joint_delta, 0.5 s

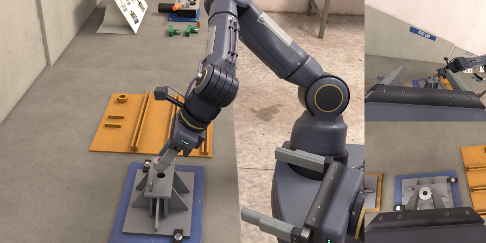R joints 0 50 60 109 -86 76 -86, 449 26 135, 50 0 -87, 1 -100 1, 33. L joints 38 -32 -31 134 61 83 73, 262 310 323, 88 -47 -7, -44 -86 26, 110. Torso joints 506. Base. Camera 356 801 736, 5 -84 -54, -100 -7 2

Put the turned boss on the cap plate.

R500510488508485489512467 L500501500500500500500500 B500500500
